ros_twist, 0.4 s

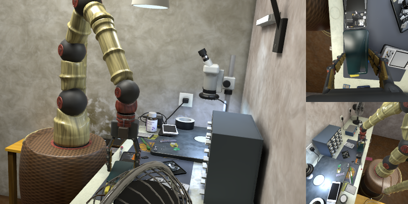R 365 -222 50, 0 0 -100, 98 20 0, 80. Camera 698 -1161 519, -24 95 -22, 96 26 8

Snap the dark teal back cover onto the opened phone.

twist: {linear: {x: -0.008, y: 0.047, z: -0.003}, angular: {x: 0.01, y: 0.00, z: -0.01}}
gripper: {position: 0.074}
